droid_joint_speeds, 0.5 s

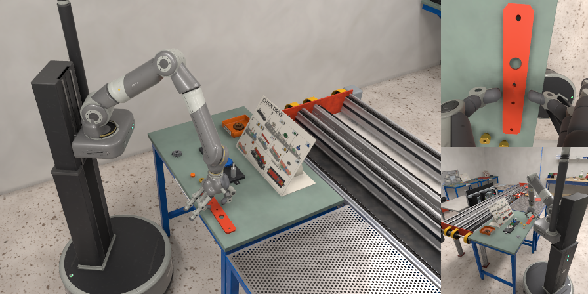R joints -4 50 -27 104 27 41 92, 568 -164 26, 0 0 -100, -85 -52 0, 48, tips 0 -37 158, 30 125 157, 0 34 160, -30 125 157. Torso joints 798. Base. Camera 704 -1501 1352, -7 80 -60, 100 9 0

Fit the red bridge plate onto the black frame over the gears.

[0.02, 0.04, 0.02, -0.01, 0.04, -0.04, -0.01, 0.68, 0.000, 0.000, 0.000, 0.000, 0.000, 0.000, 0.000, 0.000, 0.000, 0.000, 0.000, 0.000, 0.000, 0.000, 0.000, 0.000]
